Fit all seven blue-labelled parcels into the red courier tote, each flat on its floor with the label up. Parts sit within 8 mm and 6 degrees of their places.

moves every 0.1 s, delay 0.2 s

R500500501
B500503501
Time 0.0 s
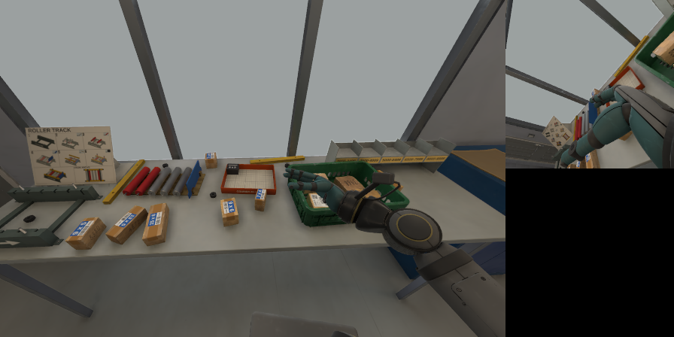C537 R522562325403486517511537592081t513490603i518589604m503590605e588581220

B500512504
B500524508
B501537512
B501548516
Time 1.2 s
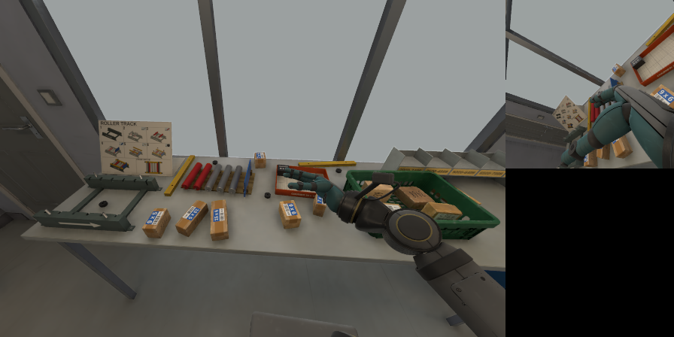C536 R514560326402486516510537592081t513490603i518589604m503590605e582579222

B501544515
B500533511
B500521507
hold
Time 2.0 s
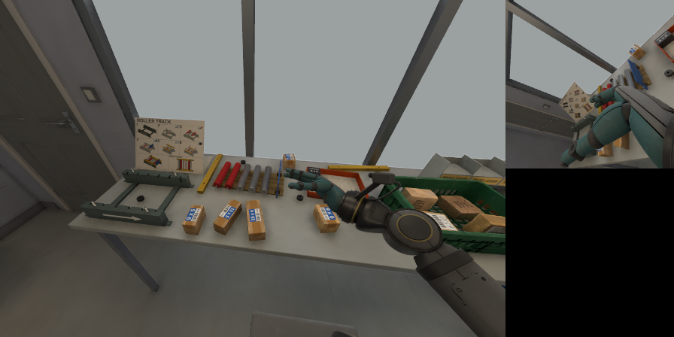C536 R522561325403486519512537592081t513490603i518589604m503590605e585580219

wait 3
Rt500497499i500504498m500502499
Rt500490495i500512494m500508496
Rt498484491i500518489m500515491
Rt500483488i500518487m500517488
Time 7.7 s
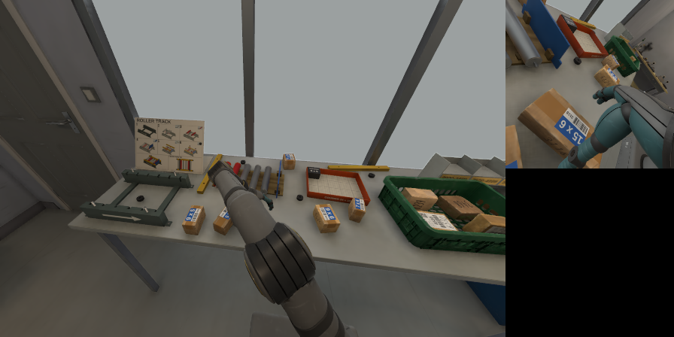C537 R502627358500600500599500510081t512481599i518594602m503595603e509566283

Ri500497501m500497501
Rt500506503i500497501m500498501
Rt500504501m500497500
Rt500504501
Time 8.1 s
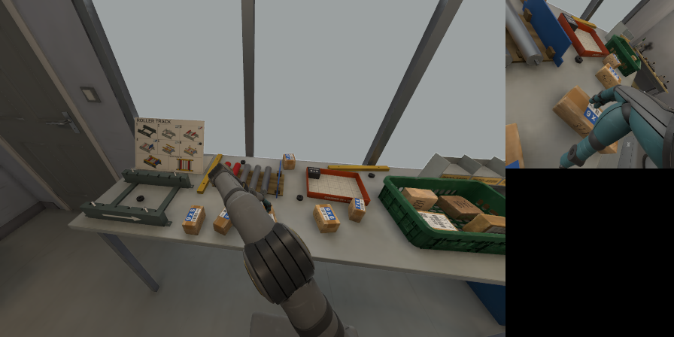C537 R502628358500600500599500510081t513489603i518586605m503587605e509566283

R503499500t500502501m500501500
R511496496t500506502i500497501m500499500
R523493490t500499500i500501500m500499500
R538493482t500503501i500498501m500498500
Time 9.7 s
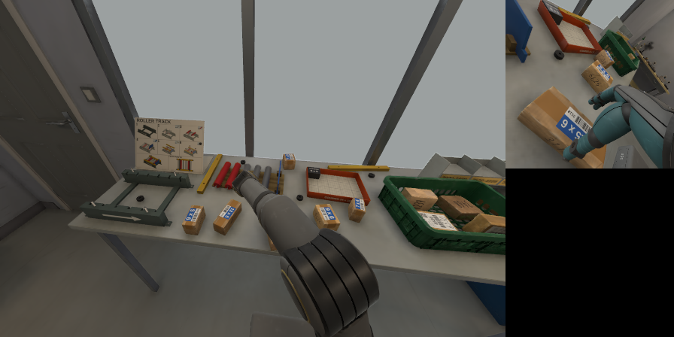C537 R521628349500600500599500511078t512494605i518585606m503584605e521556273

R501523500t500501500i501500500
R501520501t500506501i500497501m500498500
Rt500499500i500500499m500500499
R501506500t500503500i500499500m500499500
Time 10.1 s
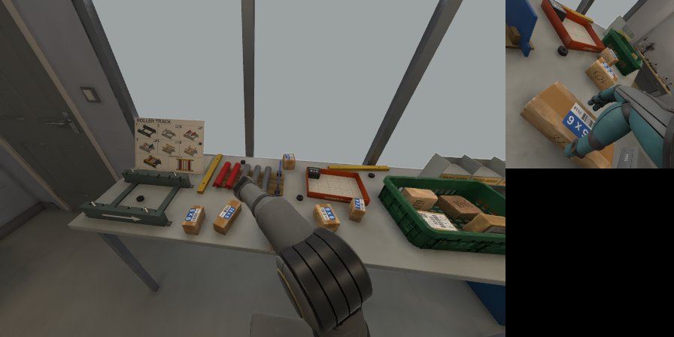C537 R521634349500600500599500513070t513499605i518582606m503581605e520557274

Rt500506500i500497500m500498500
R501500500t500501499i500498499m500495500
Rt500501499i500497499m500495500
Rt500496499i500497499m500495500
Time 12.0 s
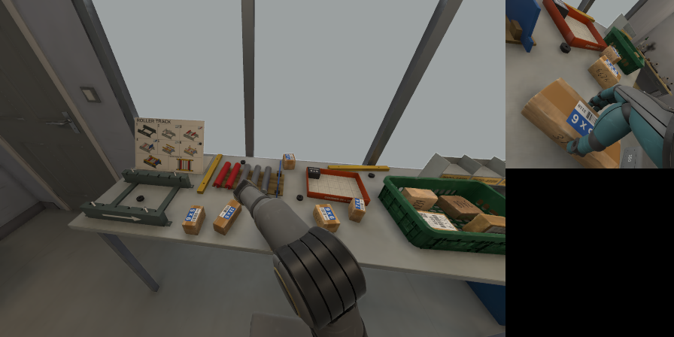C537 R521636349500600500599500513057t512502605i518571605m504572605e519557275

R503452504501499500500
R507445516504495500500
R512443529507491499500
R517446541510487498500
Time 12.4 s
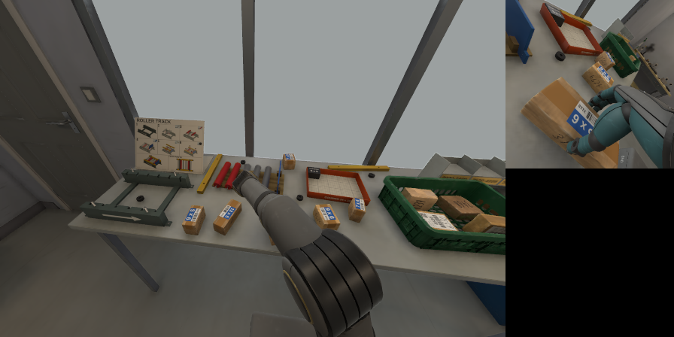C537 R521623350500600501599500514057t512502605i518571605m504572605e523555272

R520450549512484497500
R524459553513482497500
R529469555514480496500
R536486554514479495500e503502508
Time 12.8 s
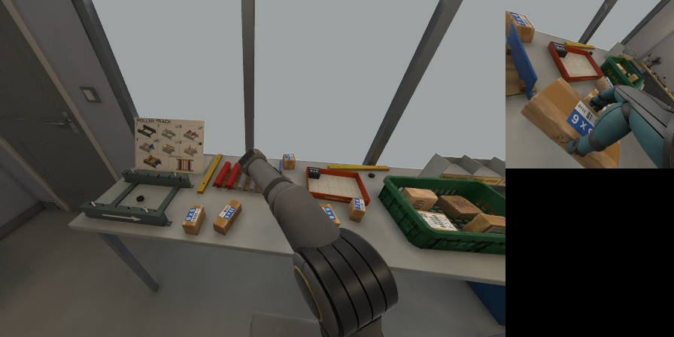C537 R527607364501599513595495529057t512502605i518571605m504572605e525555273

R543500552513478494500t502510500i499493500
R550508547510477493500
R556509542508476492500
R560509534505476492500
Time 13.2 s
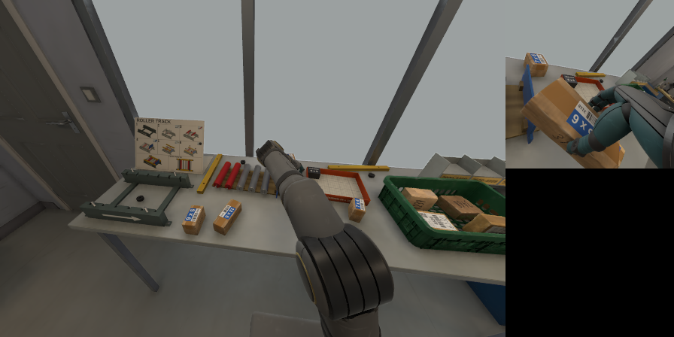C537 R539604381502596526586484549057t513502605i518571605m504572605e527555276

R561511525502475493500
R560514514498475493500
R557517506495476494500
R552518499492477495500
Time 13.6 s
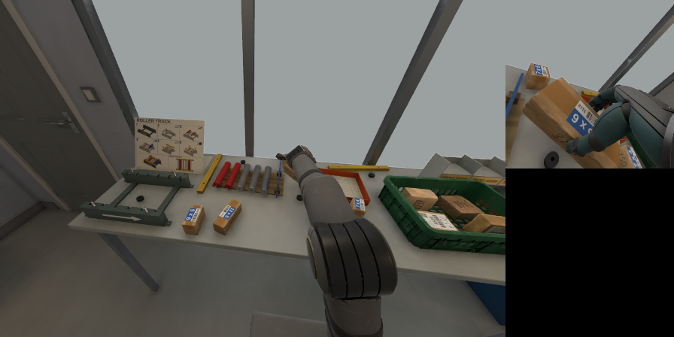C537 R557607391502596529568477570057t513502605i518572605m503572605e532555280

R547518496489478496500
R543516501487478496500
R541515509486478497500t499510500
R539514518486478499500
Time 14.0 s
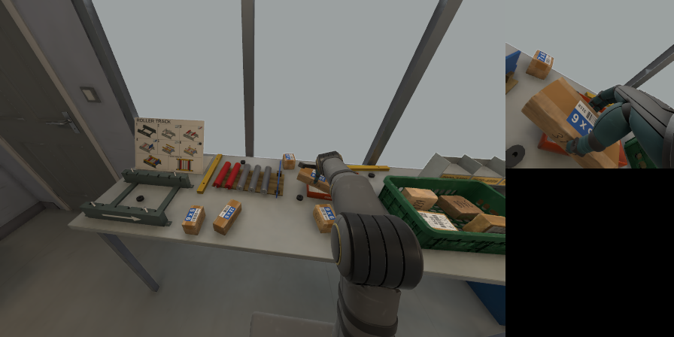C537 R572613390501598519547482586057t513502605i517572605m503572605e542556283

R537513522486480500500
R530514519489484500500
R521515514492489500500
R512512507496494500500
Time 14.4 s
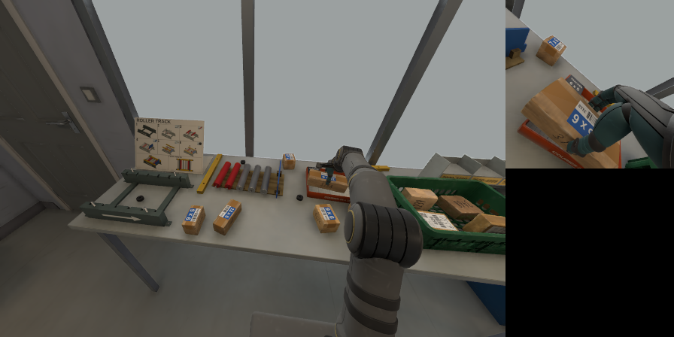C537 R583618395500600506529495596057t512502605i518571605m503572605e551562291

hold
hold
hold
R500499500
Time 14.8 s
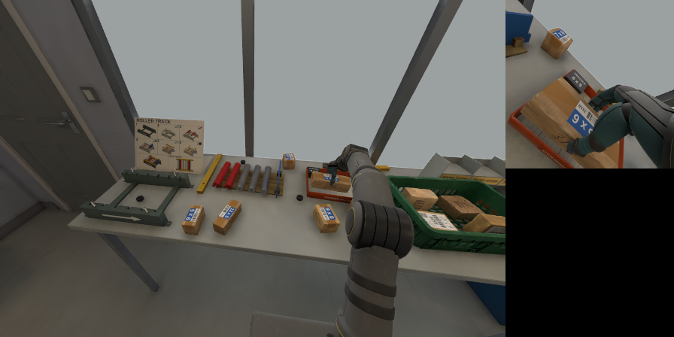C537 R587621397499600500522500598057t512502605i518572605m503572605e557568298

hold
R500501501500500499500
R500506502500500498500
R499511502500500497500
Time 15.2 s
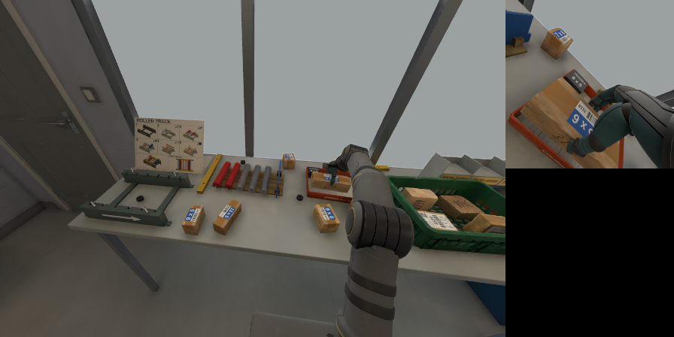C537 R587621397500600500522500598057t512502605i518572605m503572605e557568298

R500514502
R500515500
R500517500
R499518499
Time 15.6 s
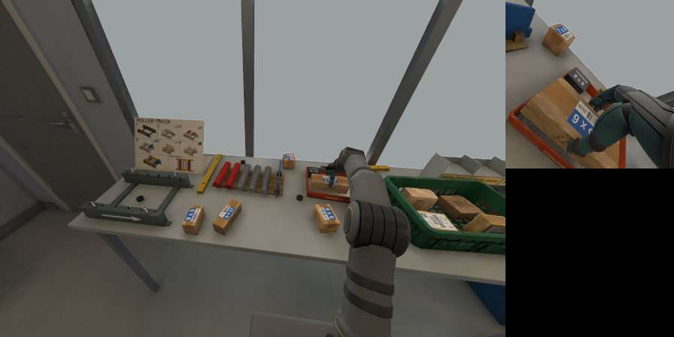C537 R587625398502600500522499598057t512502605i518572605m503572605e556569298

R498520498
R497519498
R498516498
R499511499
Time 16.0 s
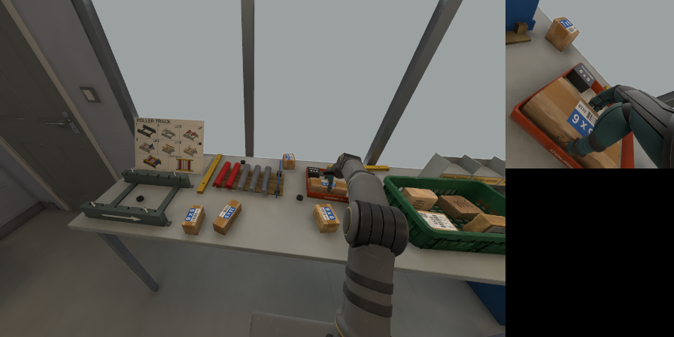C537 R586632398502600500522499598057t512502605i518572605m503572605e556569299

hold
R500502500
hold
hold
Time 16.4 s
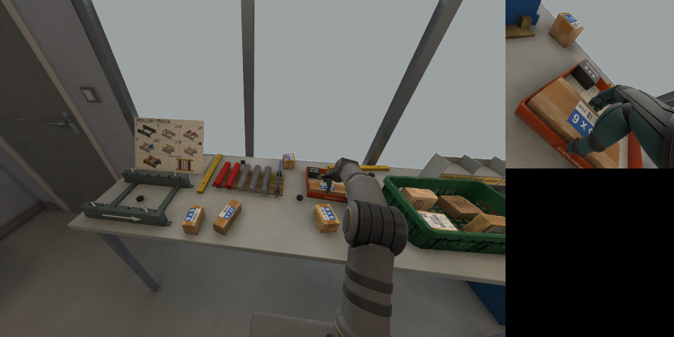C537 R586635397502600500522499598057t512502605i518572605m503572605e556569299

R500501500t501505501i500496500m500499500
Rt501500500i500500501m500500501
Rt500499500i500501500m500501500
Rt500499500i500502500m500502500
Rt500498500i500502499m500503499
Rt500497500i500503500m500503500
Rt500496500i500504500m500504500
Rt500496500i500503500
Rt500497500
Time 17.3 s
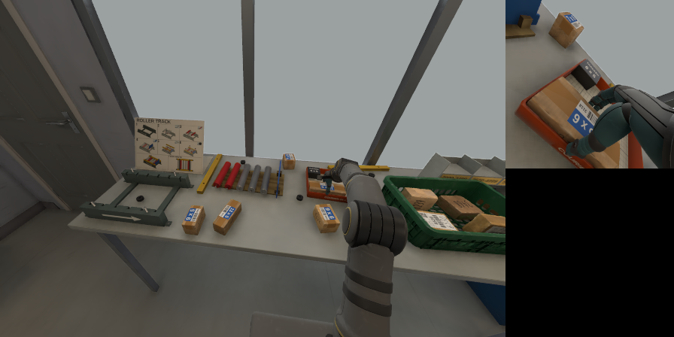C537 R586635397502600500522499598068t512497604i518577605m503577606e556570299

Rt501500500i500503500m500502500
Rt500503500
Rt500503500
Rt500502500
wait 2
R500491500
R499482499
R492470497501497500500
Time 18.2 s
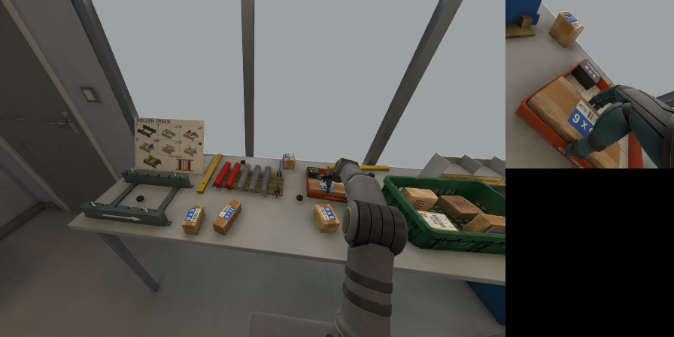C537 R586635397502600500522499598070t512498604i518580605m503580606e556569299

R482464494503494501500
R466467489506488501500
R451474484508483501500
R441481480509479501500
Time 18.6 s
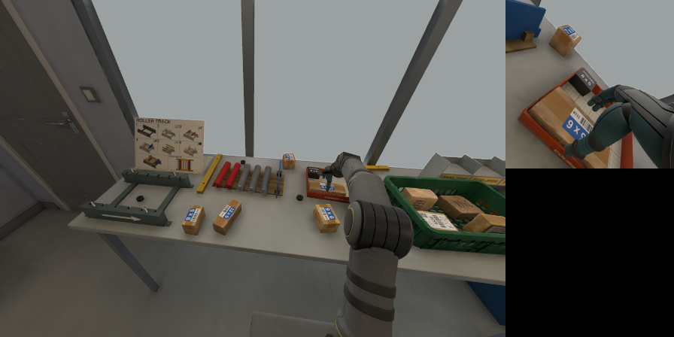C537 R581625396502600503517497599069t512498605i518580605m503580606e555565295

R436484480510478500500
R435485484510477500500
R435484490510477499500
R435483497510477499500
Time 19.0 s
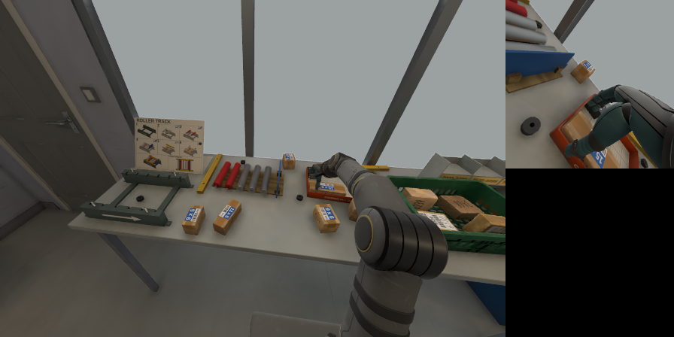C537 R564620391500599513497487599069t512498605i518580605m503580606e553559286

R435483502510477498500
R433485503509477498500
R431487501508477498500
R429489498508477497500
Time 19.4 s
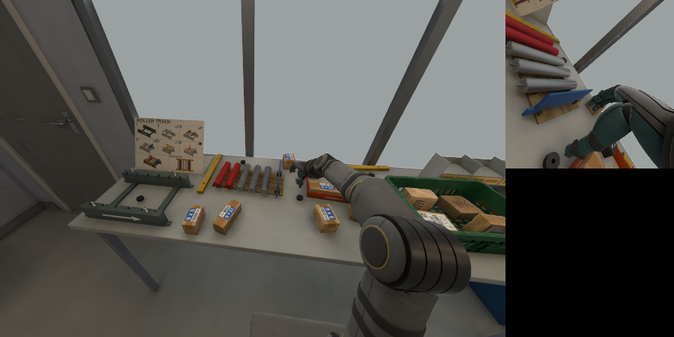C537 R543615391497597523472477593069t512498605i518580605m503580606e551555280

R428492496507477497500
R429496492507477496500
R429500488506478497500
R430504484505478496500
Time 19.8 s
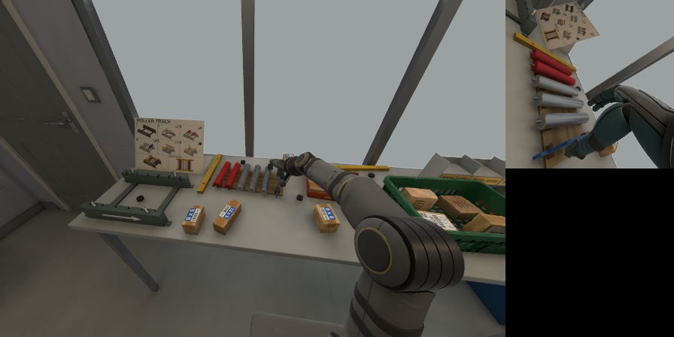C537 R521611390494595530449471581069t512498605i518580605m503580606e550555281

R431507480504479496500
R433508477504479496500
R434508473503479496500
R436509469503479496500
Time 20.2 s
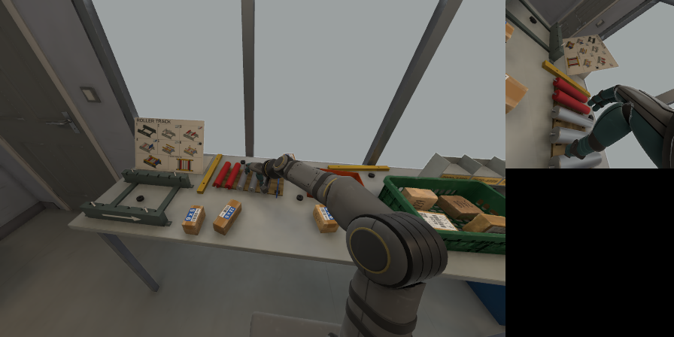C537 R498613385491594534430470565069t512498605i518580605m503580606e548556283

R437510466502479496500
R438510464502479496500
R439509463501478496500
R439508463501478496500
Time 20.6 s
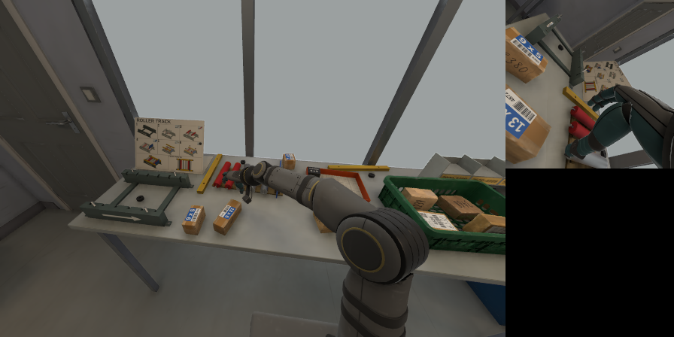C537 R475616374487593534414472543069t512498605i518580605m503580606e544557285

R439507463500477496500
R441507463501478496500
R445507466501479497500
R456509472501483498500
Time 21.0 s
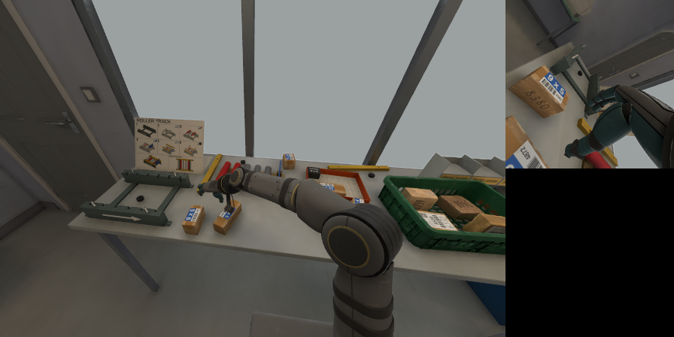C537 R455619363484594531405476521069t512498605i518580605m503580606e539559289

R470511481500488499500
R484509489500493499500
hold
hold
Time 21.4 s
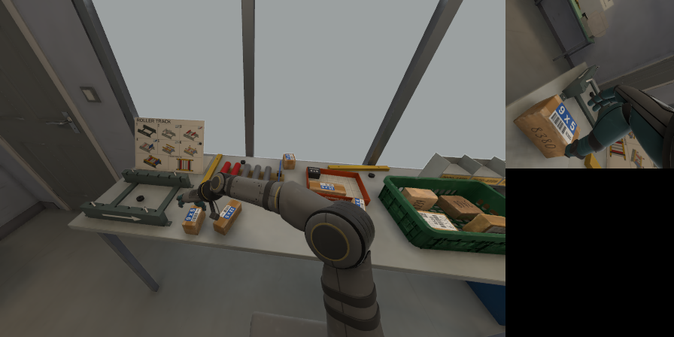C537 R443622355481594529402479505069t512498605i518580605m503580606e535562293

hold
hold
R501508500t500503500i500498500
R501516500t500505501i500497501m500499500
R501523500t500502500i500498500m500498500
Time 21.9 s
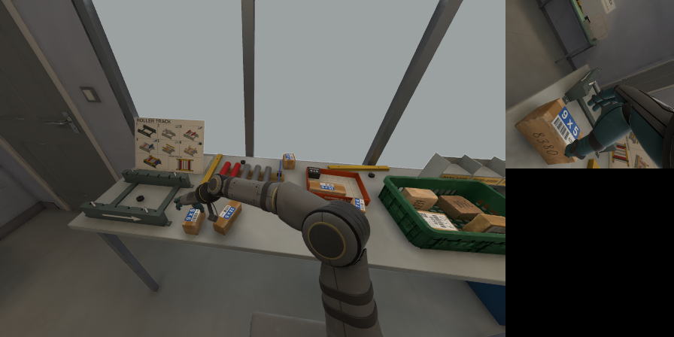C537 R443623355481594529402479504069t512499605i518580605m503580606e534563293

R501524501t500501500m500500499
R501523501t500504500i500497500m500499500
R501521500t500501500i500498500m500498500
R501515500t500503500
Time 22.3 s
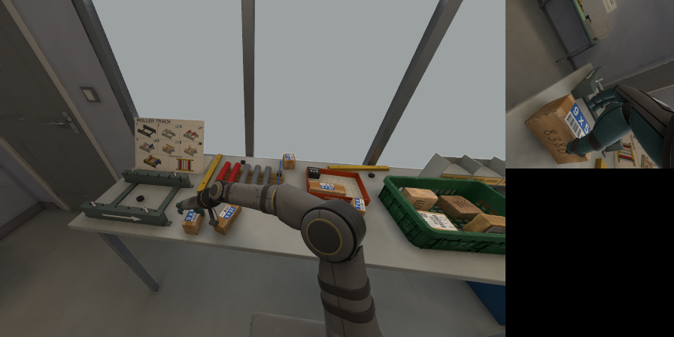C537 R443629355481594529402479504064t513502605i518578606m503579605e535564295

Rt500499500
Rt500502500i500499500
Rt500500499m500498500
Rt500503500i500497500m500495500
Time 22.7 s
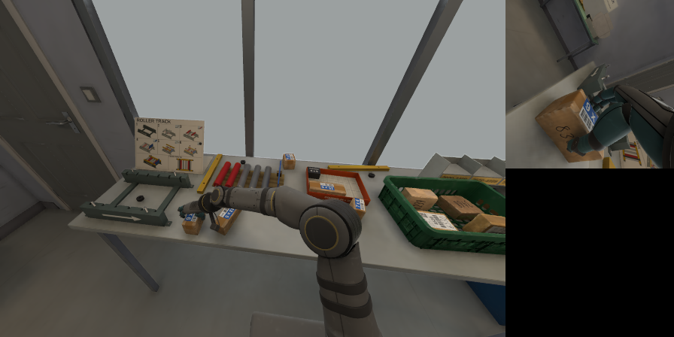C537 R443634355481594529402479504059t513504605i518575606m503577605e535566298

Rt500504500i500497500
Rt500505500i500497500m500495500
Ri500497500m500495500
Rt500504500i500497500m500495500
Rt500499500i500496500m500500499
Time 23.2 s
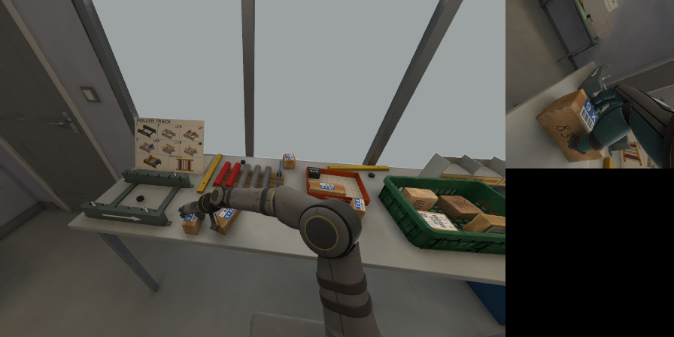C537 R443634355481594529402479504051t513508605i518571606m503571606e535566298

Rt500501500i500501500m500499500
Rt500505500i500499500m500498500
Rt500510500i500497500m500496500
Rt500512499i500494499
Ri500494499m500495499
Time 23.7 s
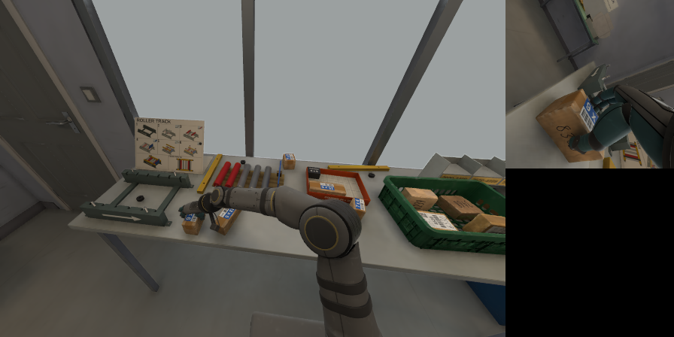C537 R443634355481594529402479504050t513509605i518571606m503571606e535566298

Ri500493500m500494499
Rt501510499i500493500
hold
Rt501511499
hold
R501494500
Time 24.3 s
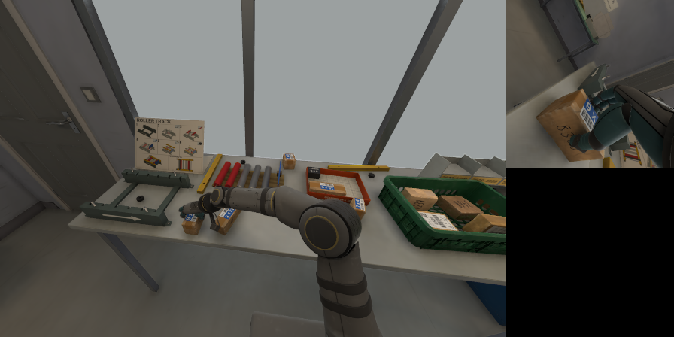C537 R443634355481594529402479504048t513510605i518570606m503570605e535566298

R501486500
R504473501500501501500
R508459504500502501500
R520454511499506501500
R536455520499510502500
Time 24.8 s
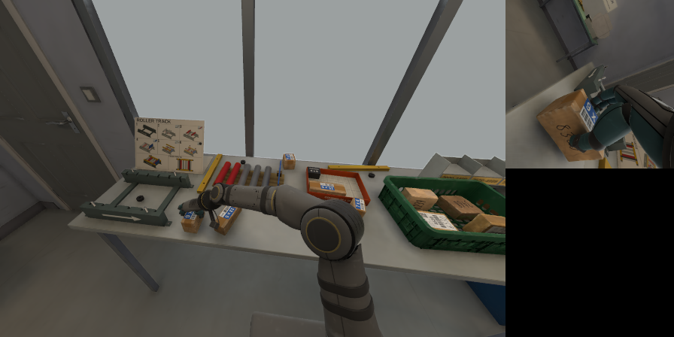C537 R443628355481594529402478505048t513509605i518569606m503570605e535564295

R550462527499515503500
R559466532499517503500
R562470533498518503500
R563471534498518503500
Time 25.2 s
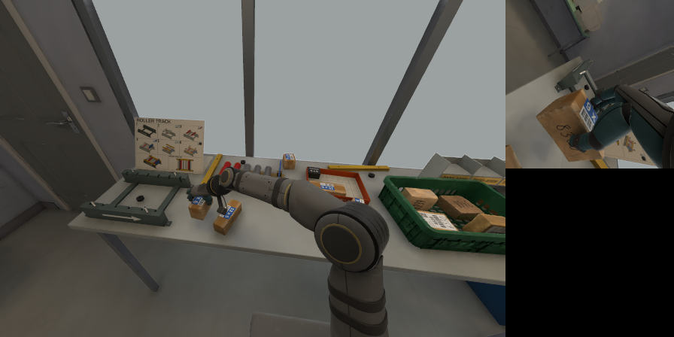C537 R456615362482594531405476518048t513509605i518569606m503569605e540559288

R565476533498519503500
R566480532499519503500
R568485531499518503500
R569489531499518503500
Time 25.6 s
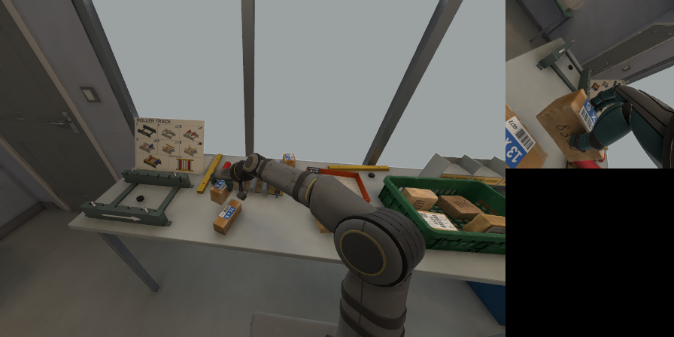C537 R476607373486594532411474538048t513509605i518569606m503569605e545556283

R571491530498518502500
R571493527498518502500
R572493523498518502500
R574494519498518502500t499511499
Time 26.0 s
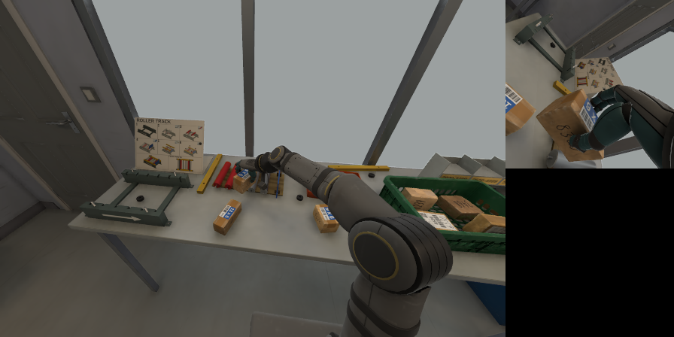C537 R498604382489594533421472555048t513509605i518569606m503569605e549555281

R575495515498518501500
R575497512498518501500
R576499510498518500500
R576501506498519500500
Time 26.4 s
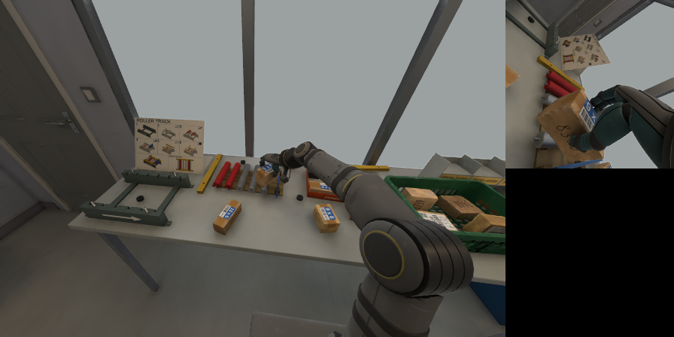C537 R522602388494594532434472570047t513509605i518569606m503570605e552555279

R576503503498519500500
R576505500498520499500
R575506498498520499500
R575506495498521498500
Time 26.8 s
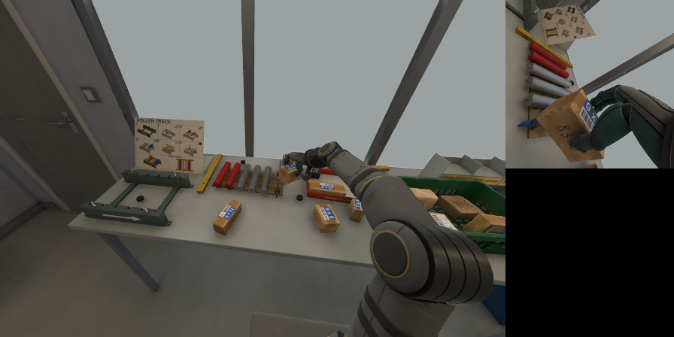C537 R546603389500595531450474582047t512509605i518569606m503570605e554555277

R575506492498522498500
R574506490498523497500
R574507492498523496500
R574509496498523496500
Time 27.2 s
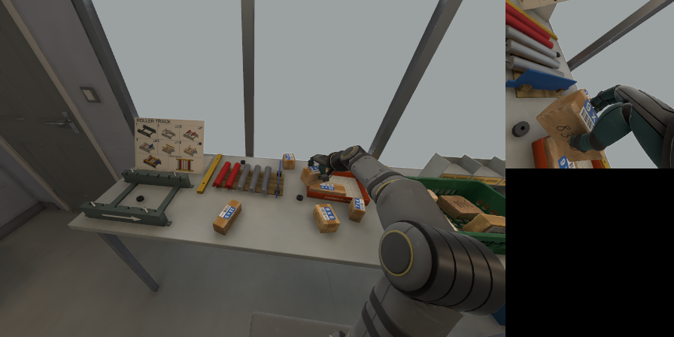C537 R570606387509596527470476592047t512509605i518569606m503570605e556555276

R573512501498523495500
R573514506499522495500
R572515509499522494500
R571515510500521494500
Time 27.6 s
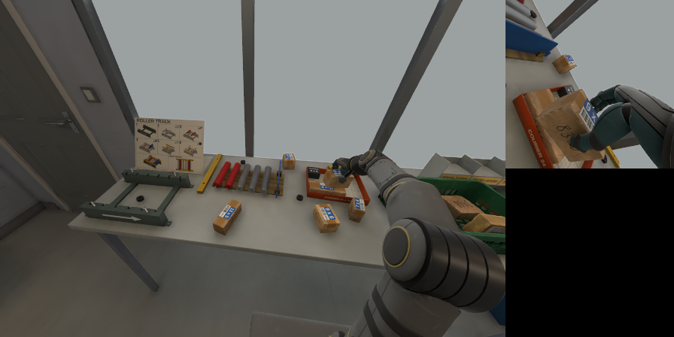C537 R590608386518596522490479597047t512509605i518569606m503570605e558556278

R560517509500518495500
R543519507501513496500
R525517504500508497500
R512511502
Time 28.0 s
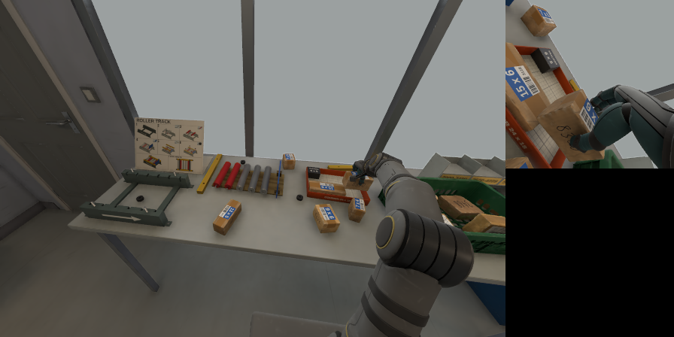C537 R612614388528595517511480597047t512509605i518569606m503570605e562561286

hold
hold
R500500500
Rt501511499
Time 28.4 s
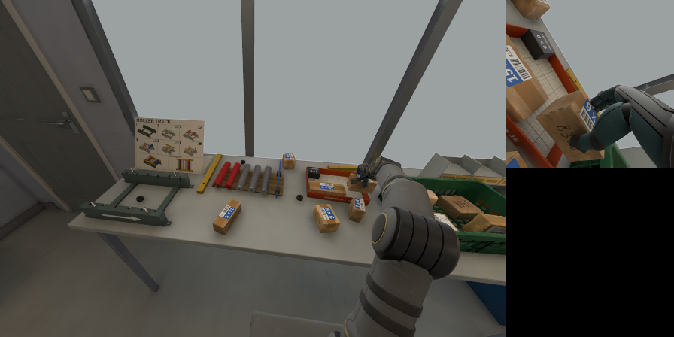C537 R617617389530594515515479597047t512509605i518569606m503570605e563564289

hold
hold
hold
R499499500
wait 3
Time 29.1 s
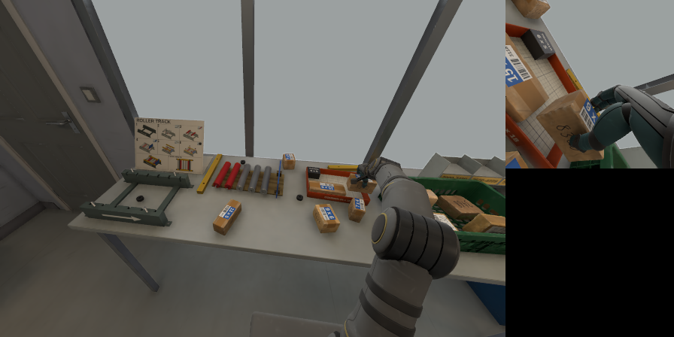C537 R617617389530594515515479597048t513509605i518569606m503569605e563564289

hold
R500505500
R500510499499499500500
R500513499
R500514499
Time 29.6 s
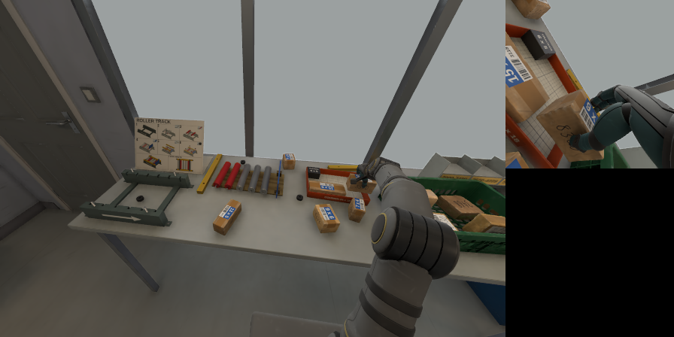C537 R616619389530594515515479597048t513509605i518569606m503569605e563564289

R500515500
R500517500
R500519500
R500520499
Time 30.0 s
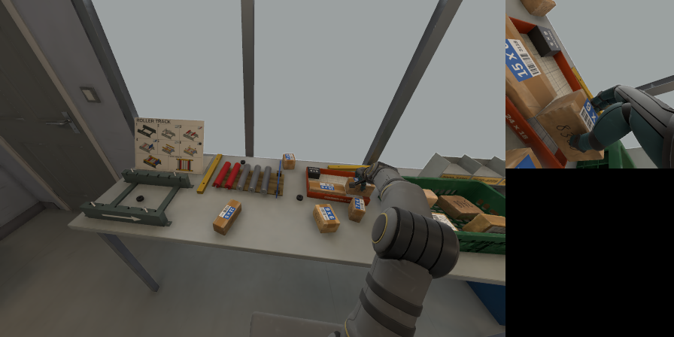C537 R616624389530594515514480597048t513509605i518569606m503569605e564565290

R500520498
R500520497
R500517498
R500513499
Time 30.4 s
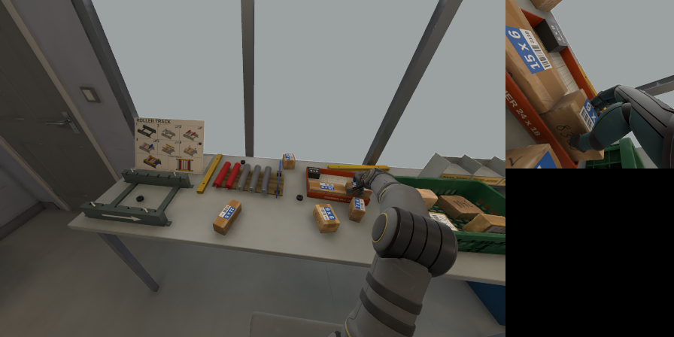C537 R616630389530594515514480597048t513509605i518569606m503569605e565566291

R500508499
hold
hold
R500501500
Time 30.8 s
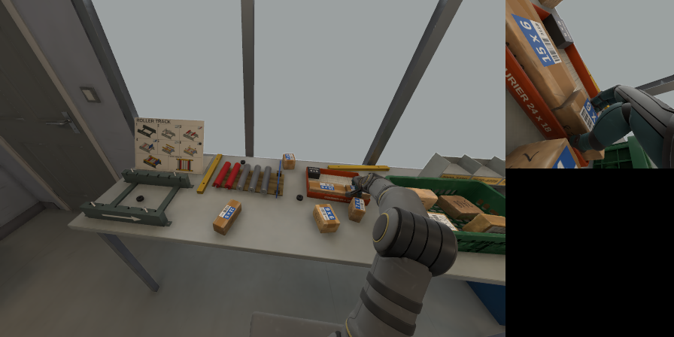C537 R616633388530594515514480597047t513510605i518569606m503570605e566566291

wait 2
Rt500505500i500497500m500498500
Rt501500500i500500501m500499500
Rt500499500i500501500m500501500
Rt500498500i500501500m500502500
Rt500498500i500502500m500502500
Rt500497500i500503500m500503500
Rt500494500i500505500m500504500
Rt500494500i500503500
Rt500495500
